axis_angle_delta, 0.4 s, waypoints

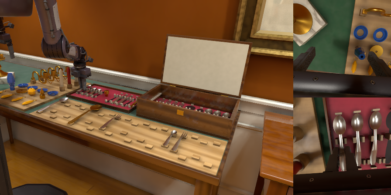R 483 -28 34, 12 0 -99, -1 -100 0, 12. L 295 363 205, 14 5 -99, 3 -100 -5, 110. Base. Camera -554 -937 495, 85 40 -36, 44 -89 5

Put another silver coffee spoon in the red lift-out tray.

right position: 0.0 0.0 -1.4; rotation: -0.07 0.00 1.00 0.5; gripper: 2.7
left position: 0.0 0.0 0.0; rotation: 0.86 0.50 -0.10 0.1
base: 0.0 0.0 0.0
